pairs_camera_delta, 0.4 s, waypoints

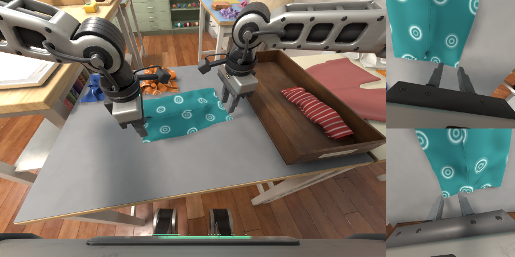R 108 -76 433, -1 56 83, -31 -79 53, 35. L -140 -6 381, -1 56 83, 26 80 -54, 35. Base. Head 0 53. Camera 352, 0 -61 -80

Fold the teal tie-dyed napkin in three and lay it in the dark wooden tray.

R: position x=+2 y=+2 z=-4 rotation rx=-0.2 ry=+0.1 rz=+0.0 | L: position x=+0 y=+2 z=-4 rotation rx=-0.1 ry=+0.0 rz=-0.1 | base forward=+0 left=+0 turn_left=+0.0 | head pan=-0.4 tilt=-0.3
